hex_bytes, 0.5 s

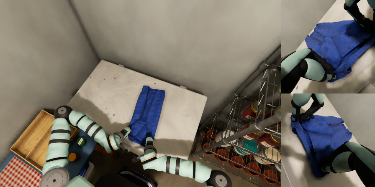R -26 920 151, 0 100 2, 8 -2 100, 0, tips 12 33 106, 19 43 106, 3 43 106. L -151 920 209, 1 100 2, -48 2 -88, 0, tips 13 -30 106, 18 -42 106, 4 -44 106. Base. Camera 966, -7 88 48, 100 8 0

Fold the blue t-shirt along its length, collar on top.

7FE8226CD8967F67FFFE38008008008008008008008008007F57D96EE7647EA7FEFFF800800800800800800800800800800800800
